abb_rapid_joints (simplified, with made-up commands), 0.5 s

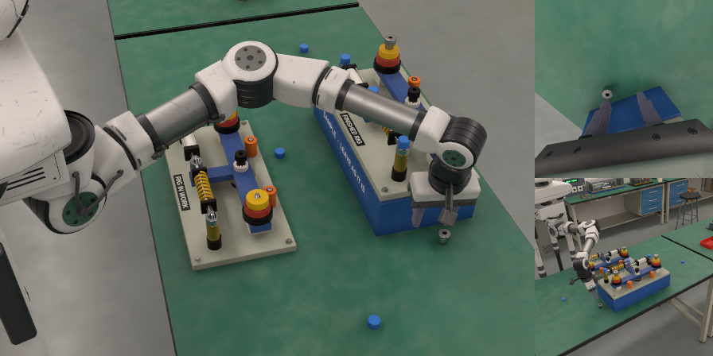R joints -12 102 103 71 84 89 57, 835 -196 881, 7 20 -98, -91 42 2, 46. Torso joints 590. Base. Camera 118 -864 1837, 36 65 -67, 87 -49 -1
MoveAbsJ [-12.0,102.4,103.1,71.2,83.7,89.2,57.4], v10, fine, tool0;
g_MoveTo 45.9;
Set_torso [590.2];
Set_base [0.0,0.0,0.0];

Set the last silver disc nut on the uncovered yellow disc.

MoveAbsJ [-5.8,98.4,105.3,57.2,84.7,88.6,55.0], v150, fine, tool0;
Set_base [0.2,0.1,0.0];
